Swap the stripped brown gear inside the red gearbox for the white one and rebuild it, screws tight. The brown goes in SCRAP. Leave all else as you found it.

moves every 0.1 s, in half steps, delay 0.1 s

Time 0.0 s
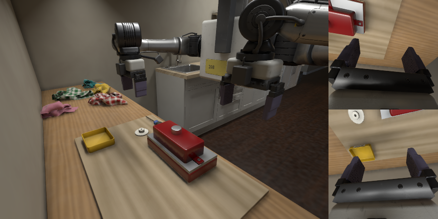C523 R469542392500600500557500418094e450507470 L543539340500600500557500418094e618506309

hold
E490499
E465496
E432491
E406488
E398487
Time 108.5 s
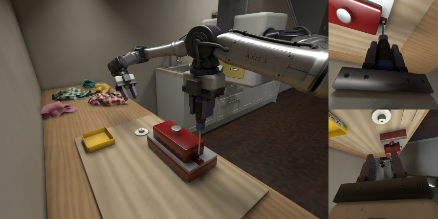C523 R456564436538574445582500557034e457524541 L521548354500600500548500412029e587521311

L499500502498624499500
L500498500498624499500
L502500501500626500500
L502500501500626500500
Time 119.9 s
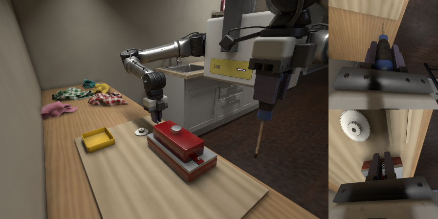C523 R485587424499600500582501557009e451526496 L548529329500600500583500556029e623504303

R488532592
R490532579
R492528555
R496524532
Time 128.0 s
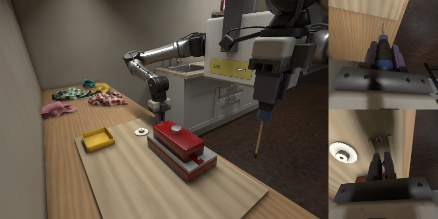C523 R488595433500600500583500556009e452530504 L548529329500600500583500556029e623504303

R497522501
R500520500
R500518500
R500514500
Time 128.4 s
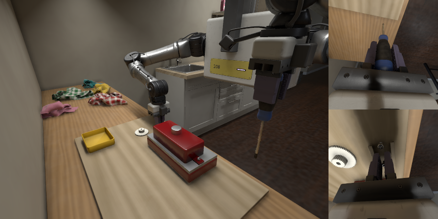C523 R488599433500600500582500557009e453532504 L548529329500600500583500556029e623504303

R500510500
hold
R500500500500500500513
hold
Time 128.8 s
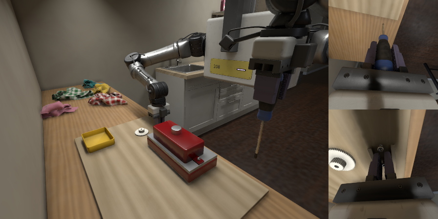C523 R488600433500600500582500557009e453533504 L548529329500600500583500556029e623504303

hold
hold
hold
hold
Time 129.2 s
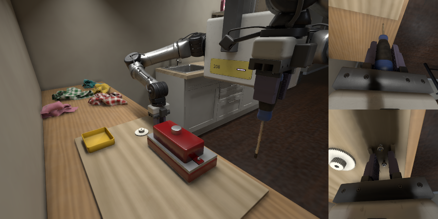C523 R488600433500600500582500557022e453533504 L548529329500600500583500556029e623504303

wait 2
R501494498
R501488498
R502476496
R506468494
R520460481
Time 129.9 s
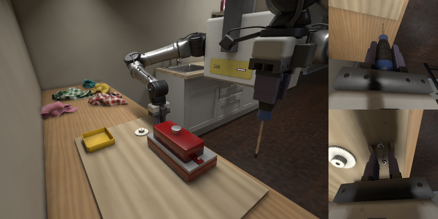C523 R488597433500600500582500557022e452531504 L548529329500600500583500556029e623504303

R535456465
R552458447
R563462432
R569470421e504500381
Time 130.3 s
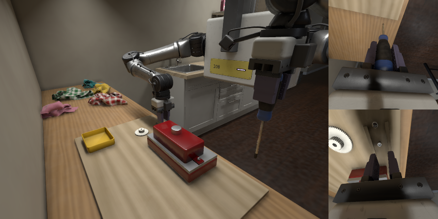C523 R496588425500600500582500557022e451530489 L548529329500600500583500556029e623504303

R567480416
R566488413
R565492410
R566494409
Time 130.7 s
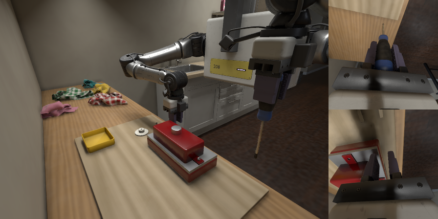C523 R510584408499600500582500557022e456532464 L548529329500600500583500556029e623504303

R565494408
R564494410
R564496410
R564496410e558498407
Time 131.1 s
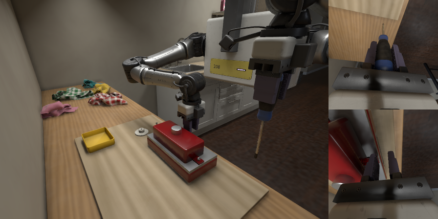C523 R524583389500600500582500557022e466533443 L548529329500600500583500556029e623504303

R562494409
R558494411
R550494413
R521496420
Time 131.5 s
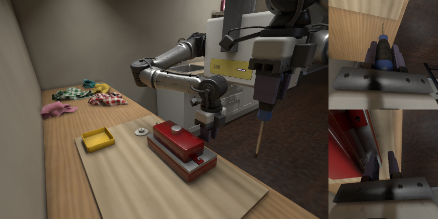C523 R536582371500600500582500557022e479533426 L548529329500600500583500556029e623504303

R484496430
R443498441
R424500451
R429506463
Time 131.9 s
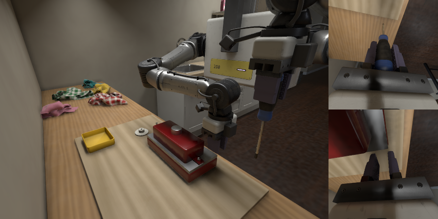C523 R532581357500600500582500557022e483531422 L548529329500600500583500556029e623504303

R450510475
R475516488
R490520497
R497524501
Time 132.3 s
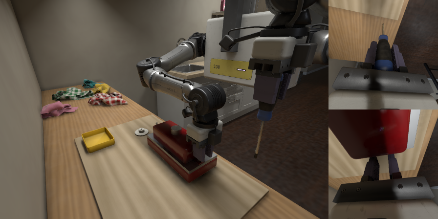C523 R523584352500600500582500557022e482532423 L548529329500600500583500556029e623504303

R500522500e503504499
R500516500
R500508500
R500506500
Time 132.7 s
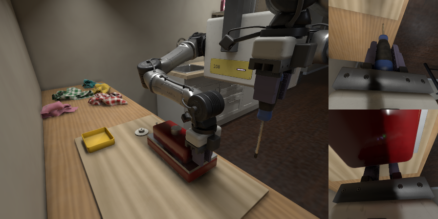C523 R523587352500600500582500557022e483533423 L548529329500600500583500556029e623504303

hold
hold
R500498500500500500478
hold
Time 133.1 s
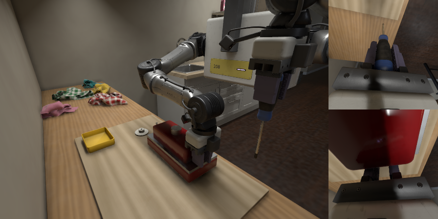C523 R523588352500600500582500557022e483533423 L548529329500600500583500556029e623504303

R500500500
hold
hold
hold
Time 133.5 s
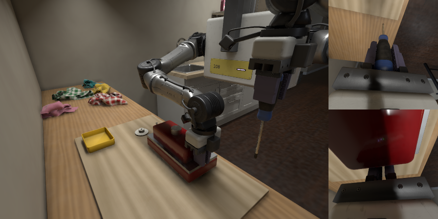C523 R523588352500600500582500557009e483533423 L548529329500600500583500556029e623504303

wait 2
R500498500
R500496500
R500490500
R500486500
R500482500
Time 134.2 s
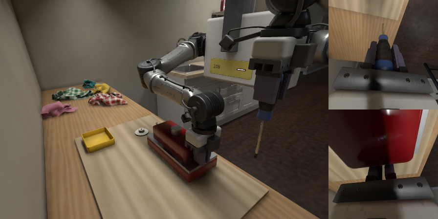C523 R523587352500600500582500557009e482532423 L548529329500600500583500556029e623504303

R502480501
R505480503
R514480508
R534486517
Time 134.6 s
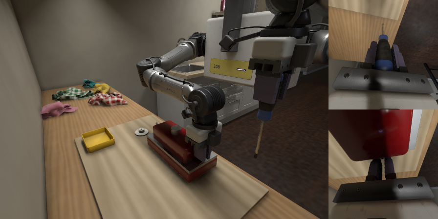C523 R523583353500600500582500557009e482530423 L548529329500600500583500556029e623504303

R557492529
R570500543
R567502553
R535504565e484506516
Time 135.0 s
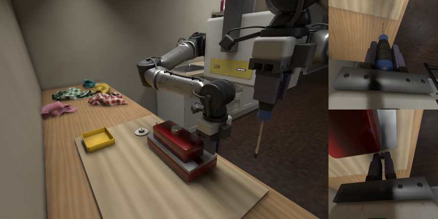C523 R535581360499600500582501557009e483532423 L548529329500600500583500556029e623504303

R499504577
R462506586
R443506592
R434506594
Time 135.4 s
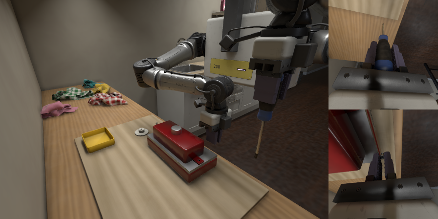C523 R533582376500600499582501557009e472533434 L548529329500600500583500556029e623504303

R433506593
R433506593
R433506593
R435506592e451486605
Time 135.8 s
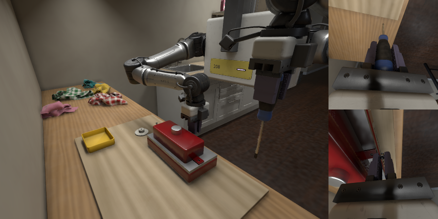C523 R520583395500600499582501557009e460533454 L548529329500600500583500556029e623504303

R434506591
R435508590
R436514583
R443528567
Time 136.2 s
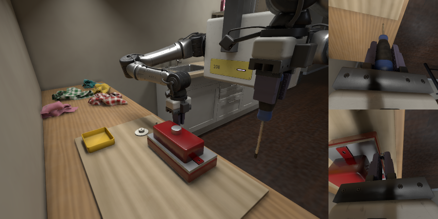C523 R506585413500600500582500557009e452531477 L548529329500600500583500556029e623504303

R450540545
R464546524
R476544510
R488536500
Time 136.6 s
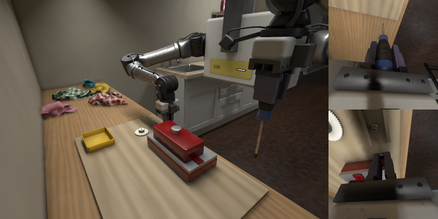C523 R497593422500600500582500557009e452533489 L548529329500600500583500556029e623504303

R498526499
R500520500
R500518500
R500516500
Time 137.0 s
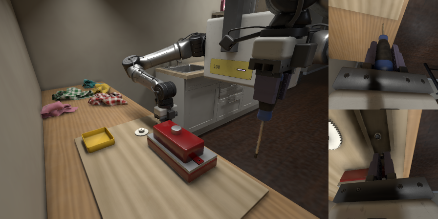C523 R496598422500600500582500557009e453536489 L548529329500600500583500556029e623504303

R501510498
hold
R498500499500500500513
hold
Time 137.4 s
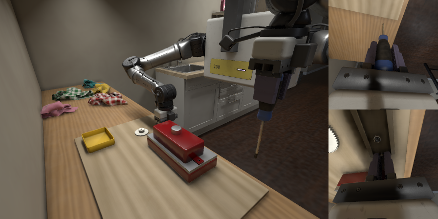C523 R496600422500600500582500557009e453537489 L548529329500600500583500556029e623504303

R500500500
hold
hold
hold
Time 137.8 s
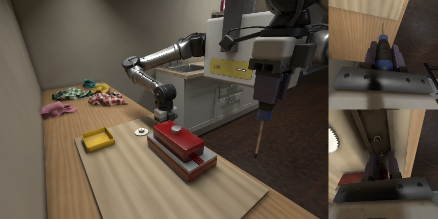C523 R496600422500600500582500557022e453537489 L548529329500600500583500556029e623504303

hold
R500492500
R500480500500500500536
R499458497
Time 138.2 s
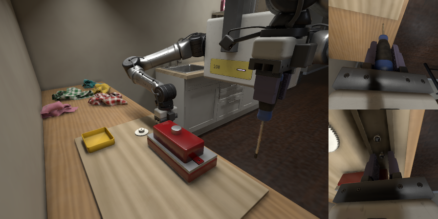C523 R496598422500600500582500557022e453536489 L548529329500600500583500556029e623504303

R501440494e490462492
R502422488
R504408480
R507404472
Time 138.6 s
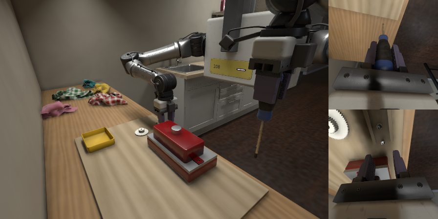C523 R497583419500600500582500557050e451527486 L548529329500600500583500556029e623504303

R507410463
R509430446
R516454426
R520478406
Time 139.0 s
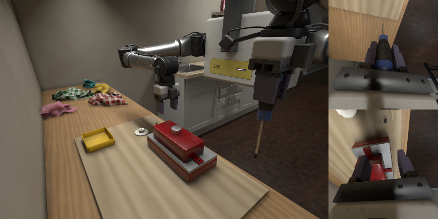C523 R499568409500600500582500557058e451520475 L548529329500600500583500556029e623504303

R521494395e524492399
R521502393
R520504397
R518516414
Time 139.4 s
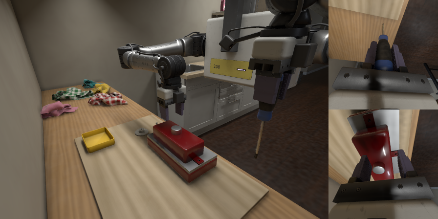C523 R503568387500600501582500557058e457519454 L548529329500600500583500556029e623504303

R513526434
R507534463
R502536483
R500528496
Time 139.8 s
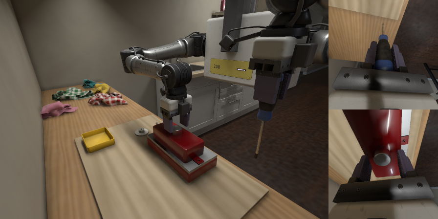C523 R505574378500600500582500557058e461523447 L548529329500600500583500556029e623504303

R498518499
hold
hold
hold
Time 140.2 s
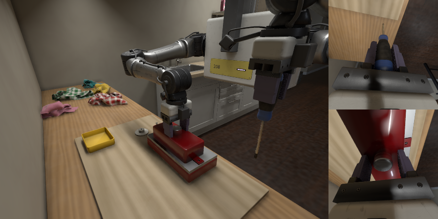C523 R505576378500600500582500557058e461524447 L548529329500600500583500556029e623504303

R500500500500500500460
R500500500500500500460
R500500500500500500460
hold
R500500500500500500460
R500500500500500500460
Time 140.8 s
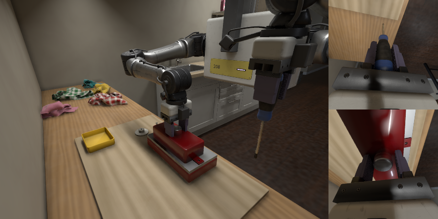C523 R505576378500600500582500557040e461524447 L548529329500600500583500556029e623504303

R500500500500500500462
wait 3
R500496500
R500490500
R500478500
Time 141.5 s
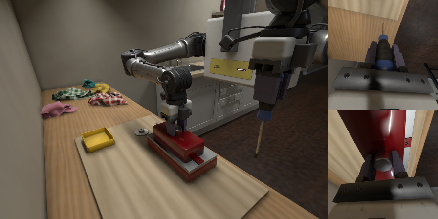C523 R505576378500600500582500557037e461524447 L548529329500600500583500556029e623504303

R500466500
R500450500
R497440496
R489440491
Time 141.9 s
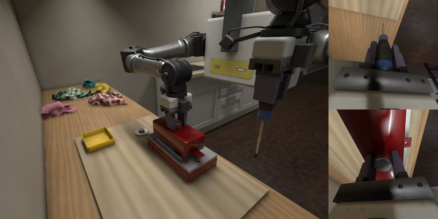C523 R505567378500600500582500557037e461519446 L548529329500600500583500556029e623504303

R477450483
R459466471e501472494
R441482458
R429492451
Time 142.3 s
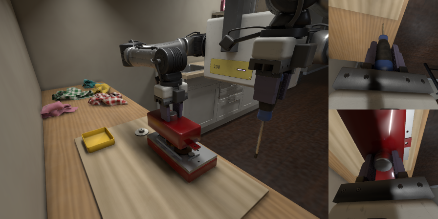C523 R498560372500600500582500557037e461514445 L548529329500600500583500556029e623505303

R425496449
R425498449
R429504451
R440518460
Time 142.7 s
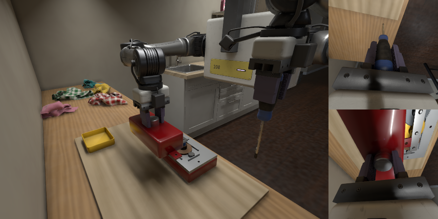C523 R483560362500600500582500557037e463514441 L548529329500600500583500556029e623504303

R453536469
R474560481e510526490
R489578491e509538491
R499584497e508542498
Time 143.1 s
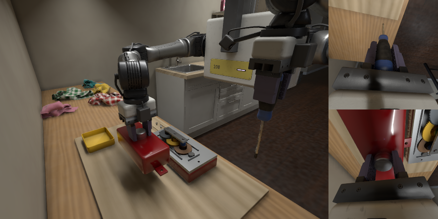C523 R476571358500600500582500557037e466520439 L548529329500600500583500556029e623504303

R500580500e508542498
R500562500e507534499
R500546500e506524497
R498530499
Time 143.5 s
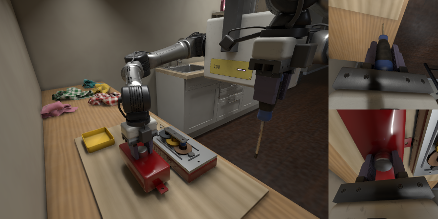C523 R476585358500600500582500557037e467527438 L548529329500600500583500556029e623504303

R498520499
R500512500
R500510500500500500517
hold
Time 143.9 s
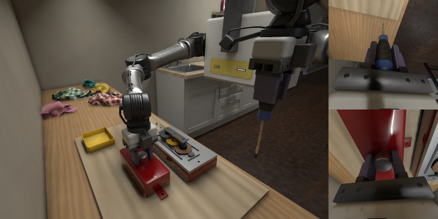C523 R476588358500600500582500557037e468529438 L548529329500600500583500556029e623504303

hold
hold
hold
hold
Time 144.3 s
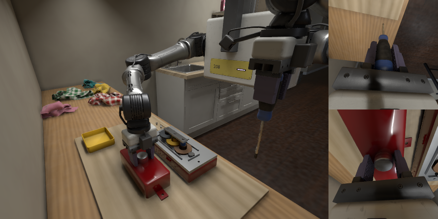C523 R476588358500600500582500557054e468529438 L548529329500600500583500556029e623504303

hold
R500492500
R500478500
R500460500
